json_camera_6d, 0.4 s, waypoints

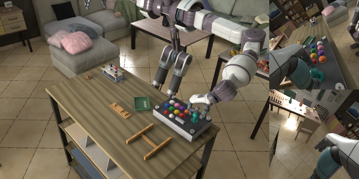R -311 -672 1825, 0 80 60, -97 15 -20, 119, tips 21 -14 152, 30 130 154, 6 130 155. L 344 137 1257, 2 80 60, 83 32 -45, 23, tips 21 -28 153, 22 -89 155, 9 -54 92. Base. Camera 1862, 0 -80 -60
{"right": {"position": [-0.311, -0.672, 1.825], "rotation": [0.248, 0.577, -0.778, -0.969, 0.151, -0.196], "gripper": 0.119, "thumb": [0.021, -0.014, 0.152], "index": [0.030, 0.130, 0.154], "middle": [0.006, 0.130, 0.155]}, "left": {"position": [0.344, 0.137, 1.257], "rotation": [0.550, -0.507, 0.664, 0.835, 0.315, -0.451], "gripper": 0.023, "thumb": [0.021, -0.028, 0.153], "index": [0.022, -0.089, 0.155], "middle": [0.009, -0.054, 0.092]}, "base": [0.000, 0.000, 0.000]}

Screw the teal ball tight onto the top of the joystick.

{"right": {"position": [-0.311, -0.672, 1.825], "rotation": [0.248, 0.578, -0.778, -0.969, 0.151, -0.197], "gripper": 0.119, "thumb": [0.021, -0.014, 0.152], "index": [0.030, 0.130, 0.154], "middle": [0.006, 0.130, 0.155]}, "left": {"position": [0.344, 0.136, 1.257], "rotation": [-0.107, -0.587, 0.803, 0.994, -0.067, 0.084], "gripper": 0.023, "thumb": [0.021, -0.028, 0.153], "index": [0.022, -0.089, 0.155], "middle": [0.009, -0.054, 0.092]}, "base": [0.000, 0.000, 0.000]}
